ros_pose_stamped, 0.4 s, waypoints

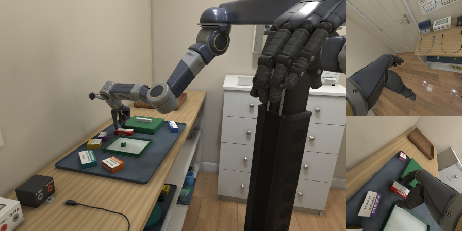R 376 -562 62, 0 -1 -100, -64 -77 1, 54, tips 15 13 125, 24 80 125, 6 84 125, -10 40 66, -22 39 59. L 383 390 460, 0 0 -100, -100 0 0, 96, tips 15 12 123, 21 -106 124, 4 -106 125, -13 -107 122, -28 -104 102. Base. Camera 701 631 542, -44 -83 -33, -88 47 0
right_pose: {position: {x: 0.3761, y: -0.5618, z: 0.0622}, orientation: {x: 0.941, y: -0.338, z: 0.001, w: 0.003}}
right_gripper: {position: 0.0542}
right_thumb: {thumb_x: 0.0151, thumb_y: 0.0126, thumb_z: 0.1248}
right_index: {index_x: 0.0239, index_y: 0.0800, index_z: 0.1255}
right_middle: {middle_x: 0.0063, middle_y: 0.0835, middle_z: 0.1254}
right_ring: {ring_x: -0.0100, ring_y: 0.0404, ring_z: 0.0664}
right_little: {little_x: -0.0216, little_y: 0.0391, little_z: 0.0593}
left_pose: {position: {x: 0.3829, y: 0.3897, z: 0.4601}, orientation: {x: 0.707, y: -0.707, z: 0.000, w: 0.002}}
left_gripper: {position: 0.0960}
left_thumb: {thumb_x: 0.0151, thumb_y: 0.0120, thumb_z: 0.1231}
left_index: {index_x: 0.0211, index_y: -0.1057, index_z: 0.1242}
left_middle: {middle_x: 0.0040, middle_y: -0.1062, middle_z: 0.1253}
left_ring: {ring_x: -0.0125, ring_y: -0.1069, ring_z: 0.1215}
left_little: {little_x: -0.0281, little_y: -0.1044, little_z: 0.1022}
base: {forward: 0.0000, left: 0.0000, turn_left: 0.000}

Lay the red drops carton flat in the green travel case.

right_pose: {position: {x: 0.3639, y: -0.5693, z: 0.0551}, orientation: {x: 0.943, y: -0.334, z: 0.001, w: 0.003}}
right_gripper: {position: 0.0420}
right_thumb: {thumb_x: 0.0151, thumb_y: 0.0186, thumb_z: 0.1242}
right_index: {index_x: 0.0234, index_y: 0.0762, index_z: 0.1250}
right_middle: {middle_x: 0.0063, middle_y: 0.0786, middle_z: 0.1254}
right_ring: {ring_x: -0.0100, ring_y: 0.0404, ring_z: 0.0654}
right_little: {little_x: -0.0215, little_y: 0.0392, little_z: 0.0598}
left_pose: {position: {x: 0.3829, y: 0.3902, z: 0.4599}, orientation: {x: 0.707, y: -0.707, z: 0.000, w: 0.001}}
